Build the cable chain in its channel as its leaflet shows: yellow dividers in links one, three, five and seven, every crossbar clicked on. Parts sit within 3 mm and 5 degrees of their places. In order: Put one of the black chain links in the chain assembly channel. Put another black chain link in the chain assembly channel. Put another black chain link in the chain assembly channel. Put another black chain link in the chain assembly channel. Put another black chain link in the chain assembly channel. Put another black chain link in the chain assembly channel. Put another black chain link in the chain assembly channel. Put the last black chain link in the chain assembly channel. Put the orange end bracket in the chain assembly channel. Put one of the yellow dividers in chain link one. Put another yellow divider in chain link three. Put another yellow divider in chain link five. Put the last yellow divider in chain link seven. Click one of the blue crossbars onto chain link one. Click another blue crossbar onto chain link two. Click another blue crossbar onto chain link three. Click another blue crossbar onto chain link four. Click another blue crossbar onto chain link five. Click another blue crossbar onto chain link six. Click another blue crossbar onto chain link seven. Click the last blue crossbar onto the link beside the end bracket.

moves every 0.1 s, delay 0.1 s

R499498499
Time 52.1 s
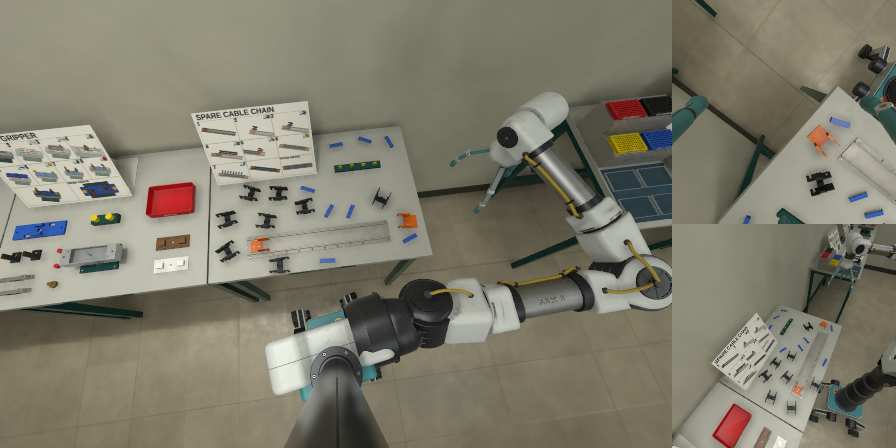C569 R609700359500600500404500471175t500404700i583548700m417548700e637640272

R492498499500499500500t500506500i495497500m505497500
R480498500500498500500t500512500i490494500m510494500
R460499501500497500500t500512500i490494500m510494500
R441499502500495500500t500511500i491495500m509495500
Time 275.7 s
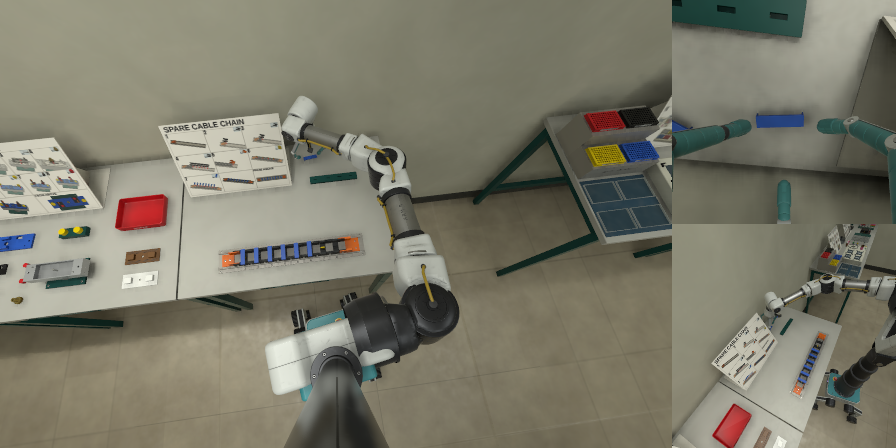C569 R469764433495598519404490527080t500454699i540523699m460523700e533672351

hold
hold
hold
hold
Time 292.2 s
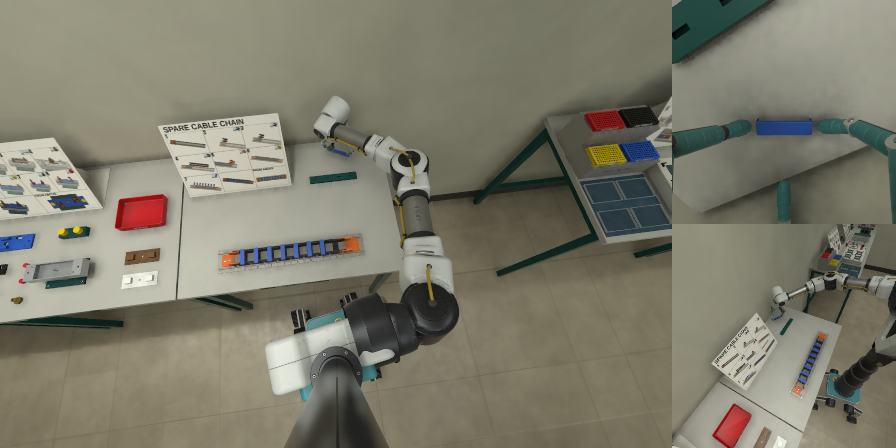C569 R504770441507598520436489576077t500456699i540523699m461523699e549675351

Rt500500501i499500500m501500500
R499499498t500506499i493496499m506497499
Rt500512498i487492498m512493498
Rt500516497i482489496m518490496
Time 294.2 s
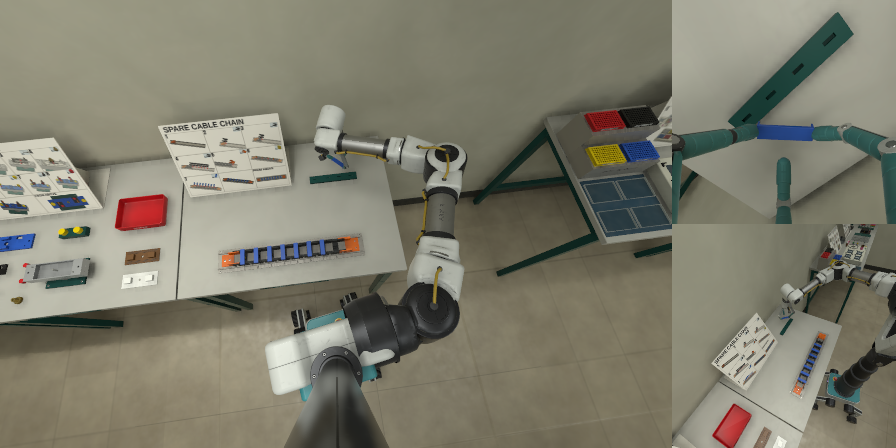C569 R504754408513598517465489593047t500464699i530522699m486508695e572666349

R497499412499522500500e524504491
R497499412499522500500
R498499412498523500500
R497500412498523500500
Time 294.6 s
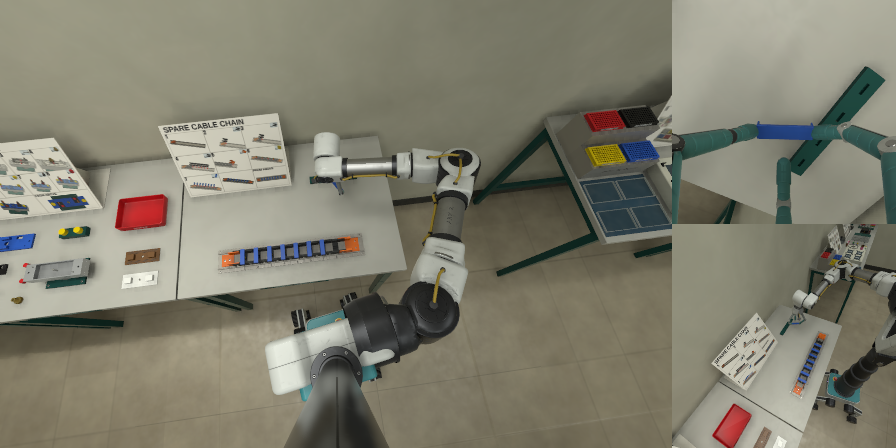C569 R503754381516598513488488599048t500463699i531521699m486508695e578667347

R498500413498523500500e508509495
R497499413499522499500
R498500414499522499500
R498501415499522500500
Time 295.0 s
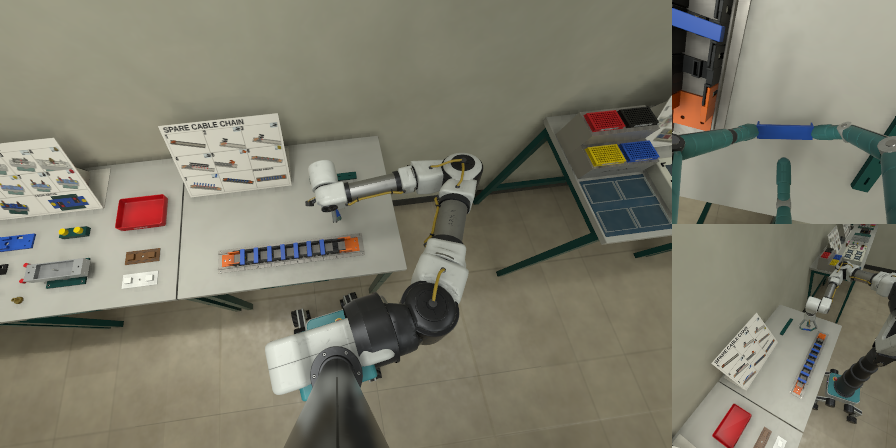C569 R503754354518598509512489599048t500463699i531521699m486508695e580671346

R498504422499520500500
R498509432499518500500e494518498
R498516452499513500500e495517498
R499521471499509500500
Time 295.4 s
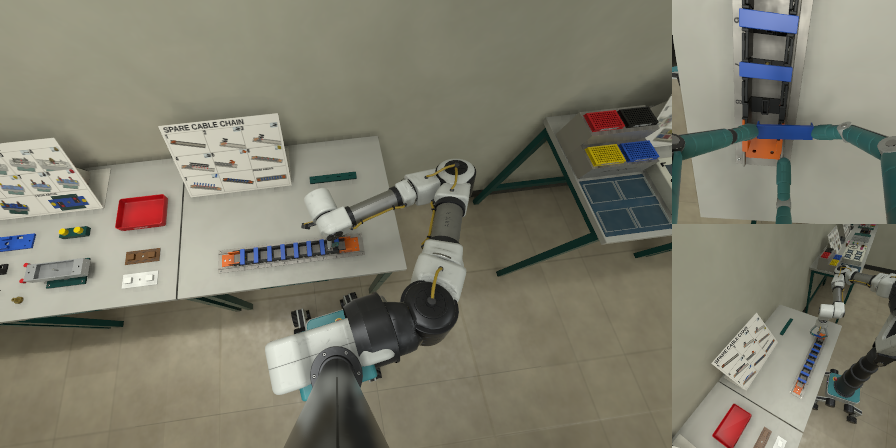C569 R503757332519598504531490594048t500463699i531521699m486508695e578677345

R499517486
hold
R499503498
hold
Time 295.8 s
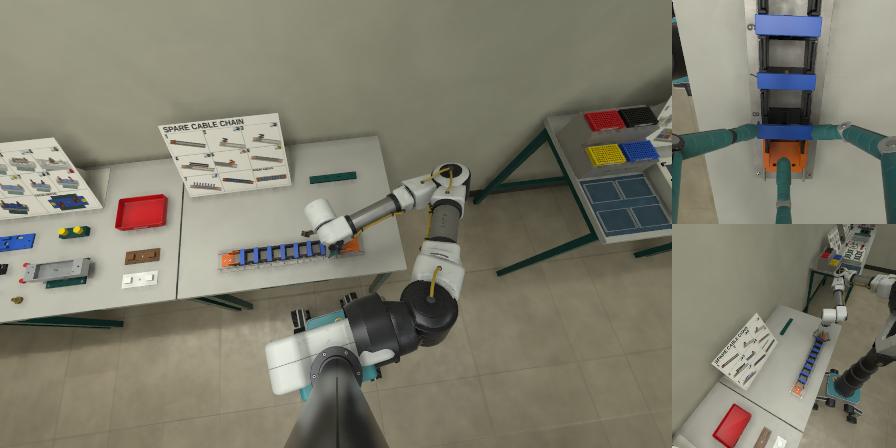C569 R503761329519598503535490593048t500463699i531521699m486508695e577679345

hold
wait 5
R500501500
R500504500
R500507499500499500500
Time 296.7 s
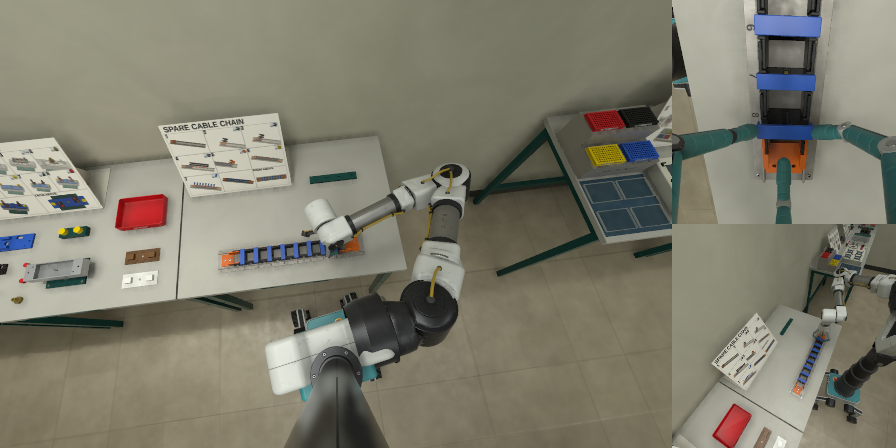C569 R503762329519598503535490593048t500463699i531521699m486508695e578680345

R500508499
R500508499
R500508499
R499507499
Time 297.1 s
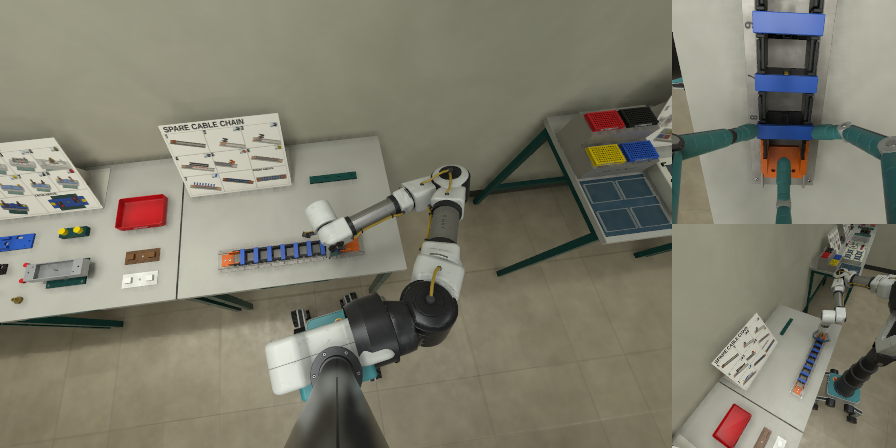C569 R503765329519598503534491594048t500463699i531521699m486508695e578681344

R499506499
hold
Ri488479495
R500501499
R500498499
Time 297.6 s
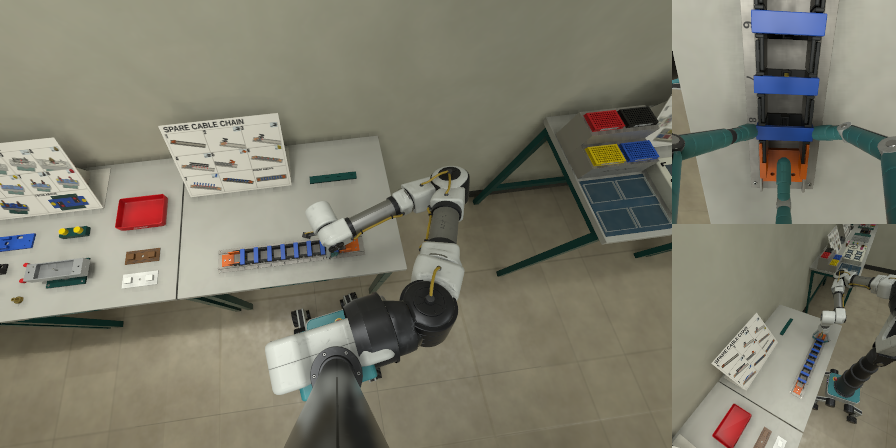C569 R503766329519598503534491594048t500463699i531521699m486508695e578682344

R500496499
R499495499
hold
R499496498
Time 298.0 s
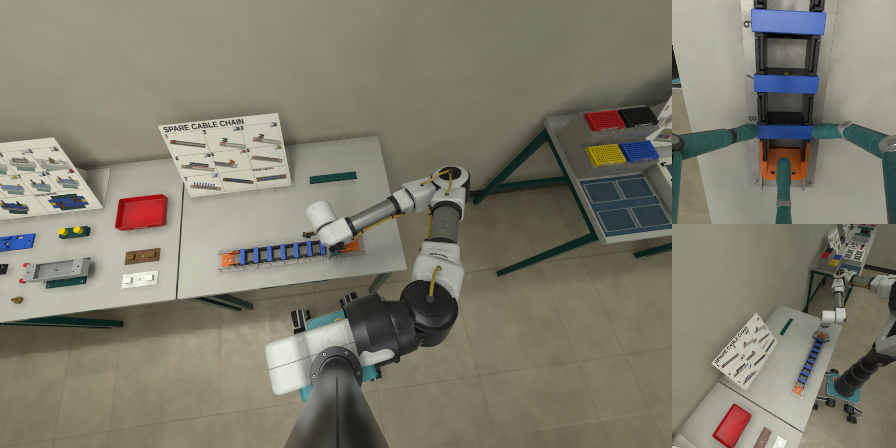C569 R503765329519598503534491594048t500463699i532521699m486508695e578681344

hold
hold
hold
R500501499
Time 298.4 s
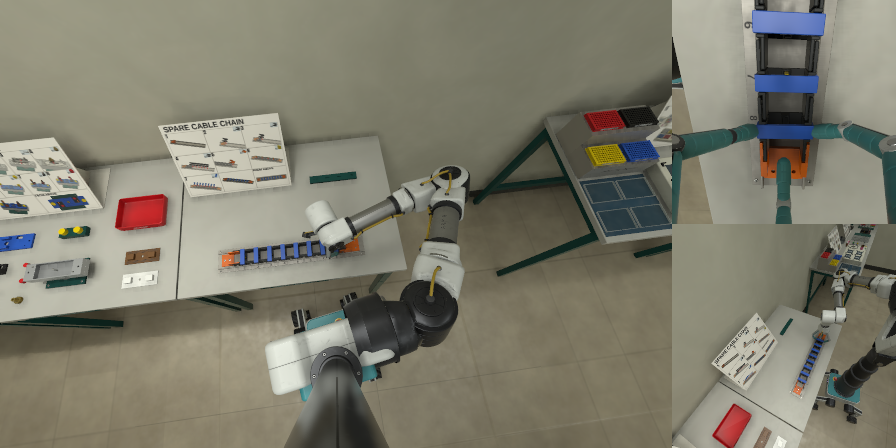C569 R503764329519598503534491594048t500463699i532521699m486508695e578681344

R500502499t500511498i488487497
Rt500504499i496495499
R499501499t500499500i501500500
Rt500499500i502500500m499501500
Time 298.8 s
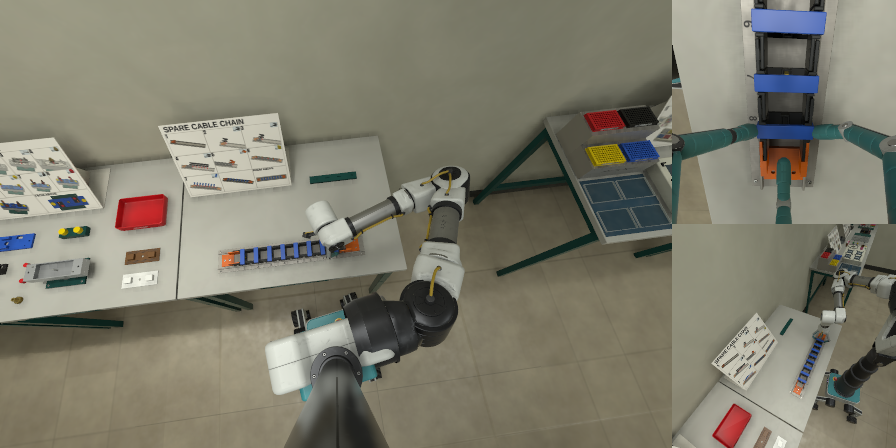C569 R503765329519598503534491594050t500462699i533522699m486508695e578682344

Rt500498500i502500500m498501500
Rt500498500i502500500m497502500
Rt500495500i505502500m492504501
Rt500491501i509504501m482511503
Rt500494500i507502500m480512503
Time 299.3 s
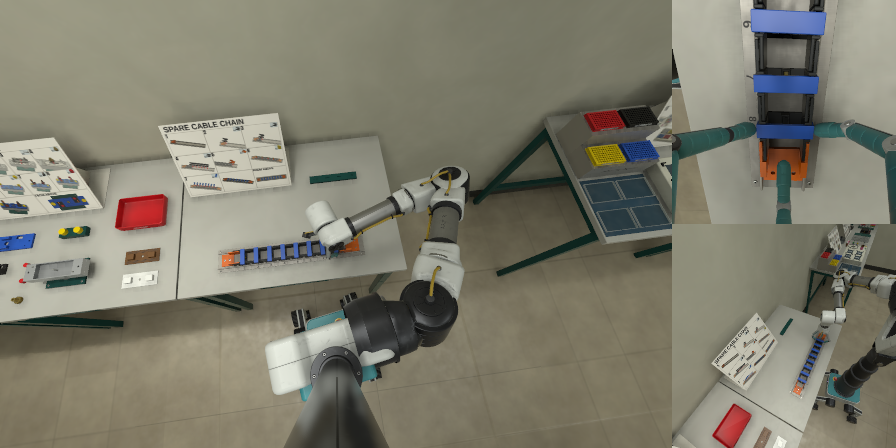C569 R503765329519598503534491594061t500457699i538524699m479512696e578682344

Rt500499500i502500500m485509502
Ri498498500
hold
Rm499501500
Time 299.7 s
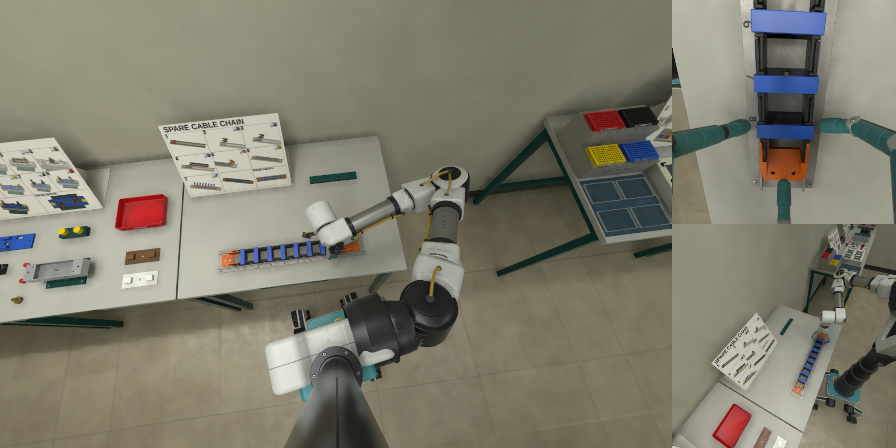C569 R503765329519598503534491594080t500454699i540524699m461523699e578682344

hold
R500497498
R500490498
R500480499
R499466499
R499455499e503473506
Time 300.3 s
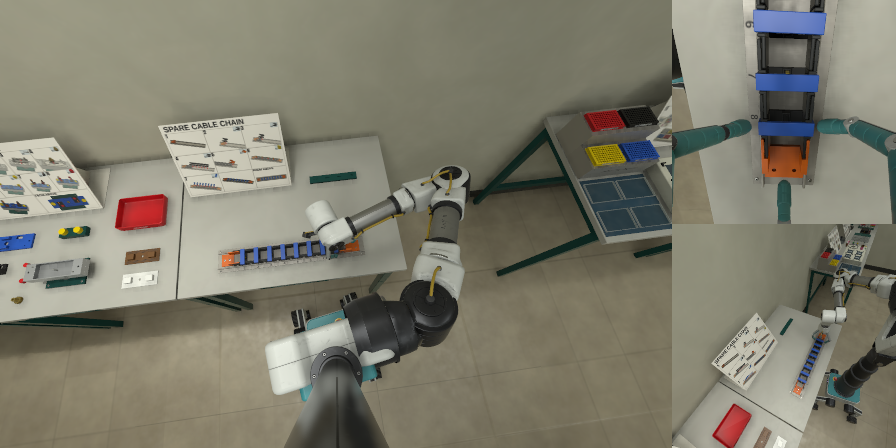C569 R503762329519598503534491594080t500454699i540524699m461523699e578680344

R498449499
R499450499
R499458498
R500467498
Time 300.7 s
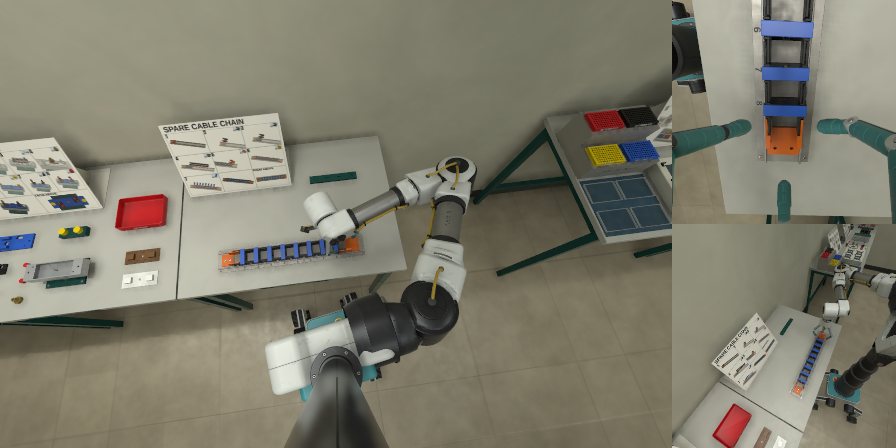C569 R503747329519598503534490594080t500454699i540524699m461523699e578671347

R500479498
hold
R499495499
hold
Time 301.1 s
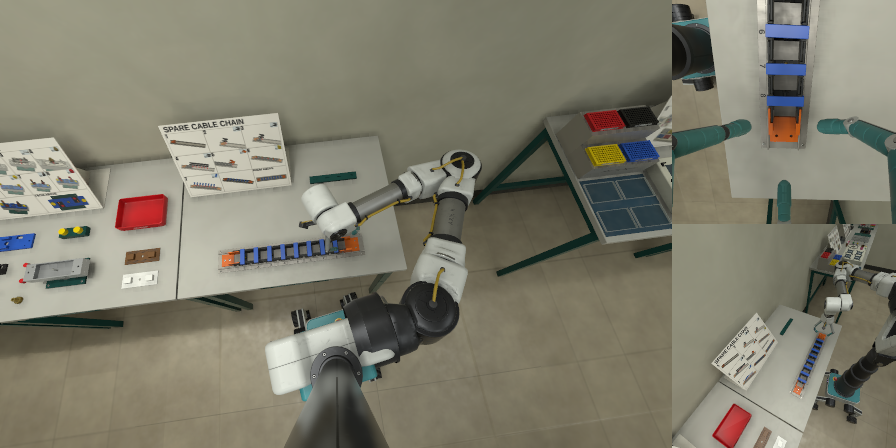C569 R503741329519598503534491594080t500454699i540524699m461523699e578668347

hold
hold
hold
hold
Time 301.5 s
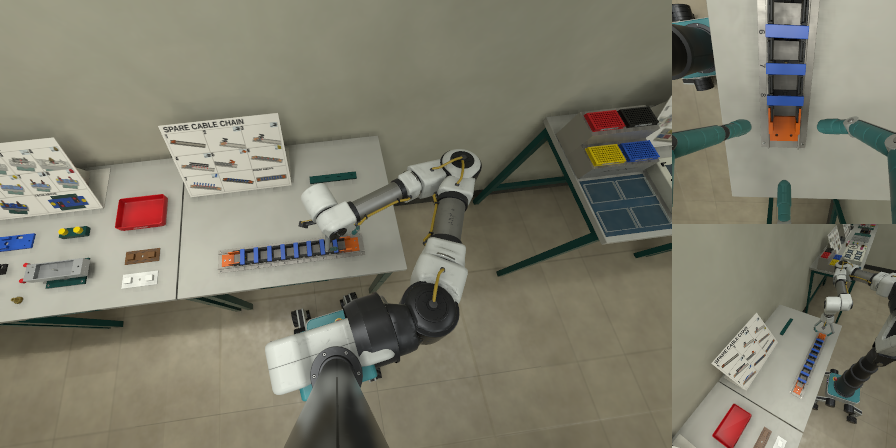C569 R503740329519598503534491594080t500454699i540524699m461523699e578668347

hold
hold
hold
hold
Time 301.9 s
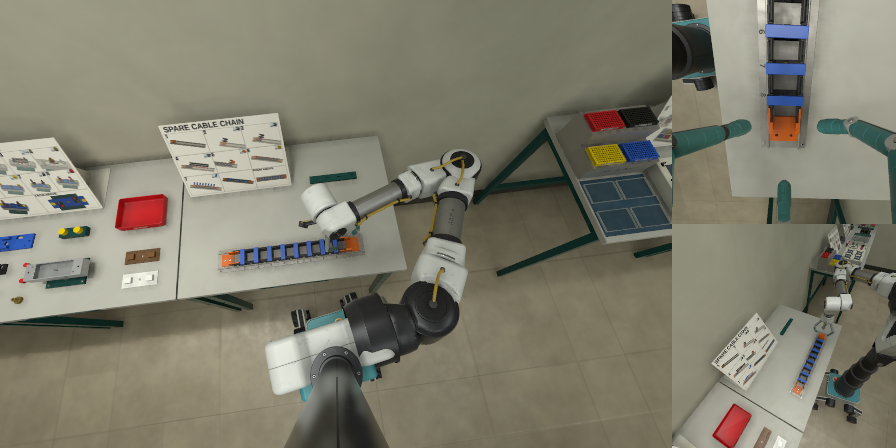C569 R503740329519598503534491594080t500454699i540524699m461523699e578668347

hold
